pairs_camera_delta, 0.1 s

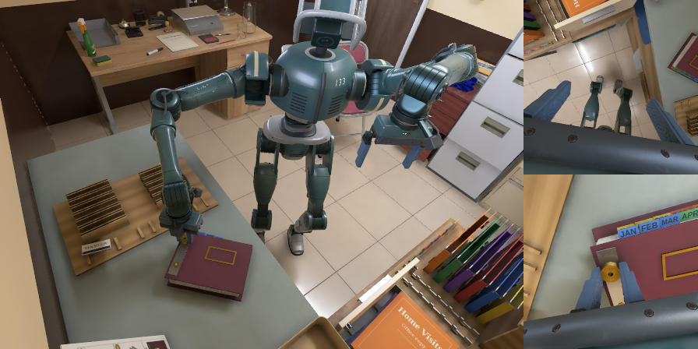R -237 196 899, -8 69 72, 98 20 -8, 25. L 295 -30 706, -8 68 73, -100 -3 -8, 110. Base. Camera 889, 8 -68 -73

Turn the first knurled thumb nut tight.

R: position x=+0 y=+0 z=+0 rotation rx=-1.7 ry=+15.1 rz=+16.0 grip=-9
